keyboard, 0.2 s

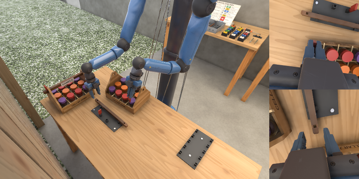R -276 847 827, 12 98 -12, -69 0 -72, 44. L -21 738 716, -22 94 -25, -75 -1 66, 7. Base. Camera 1759, 1 69 72, 100 -1 0

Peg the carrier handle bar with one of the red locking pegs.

L> d39 r21 w19 q1 x7
